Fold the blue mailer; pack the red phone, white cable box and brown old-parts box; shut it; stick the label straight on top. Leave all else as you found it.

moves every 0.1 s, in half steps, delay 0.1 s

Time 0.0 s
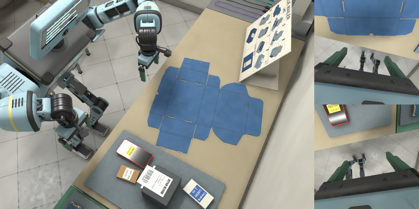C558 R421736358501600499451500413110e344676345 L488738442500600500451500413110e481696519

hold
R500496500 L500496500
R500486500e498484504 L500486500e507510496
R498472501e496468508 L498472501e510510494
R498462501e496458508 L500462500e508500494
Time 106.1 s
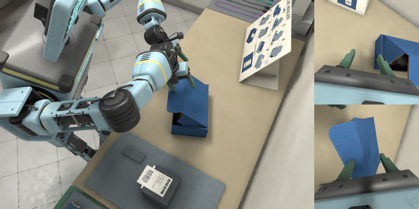C558 R526724408542591494590458487075e472661342 L533742453563575481480492402065e477676534

L572492499498504544500e530504467
L569496491498504544512e542510451
L563498481499504543500e551504433
L560500472500504540500
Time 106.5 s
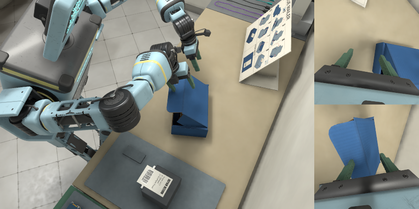C558 R526724408542591494590458487075e472661342 L548740453535591477481483403077e482675528

L555504463500504534507
L552508450501502528500
L550512439503500521500
L543514437504500517506
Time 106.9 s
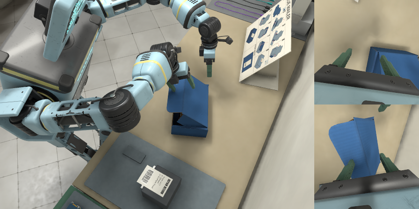C558 R526725408542591494590458487075e472661342 L560741443510597477483479404084e494678508

L530518440503500516500
L522518442503498516500
L512522434502498512500
L500530411
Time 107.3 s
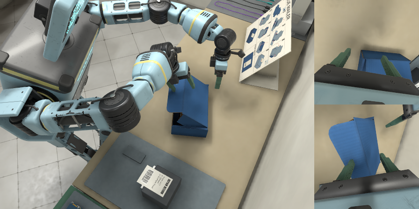C558 R526725408542591494590458487075e472661342 L566745429498598479486478403090e501684483

L487546404
L473562418e494526450
L466562448e498516488
L466534479e505500525
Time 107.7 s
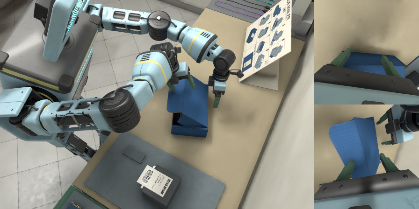C558 R526724408542591494590458487075e472661342 L562756411497598479487479403090e500691465

L472508498500500500500
R500500500 L485498504
hold
hold
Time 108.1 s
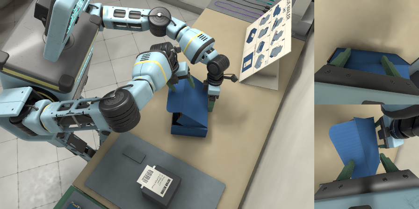C558 R526724408542591494590458488075e472661342 L557758410497598479487479403090e501690470

hold
R502516499
R502530499e503506503
R497536500499500498500e503508503
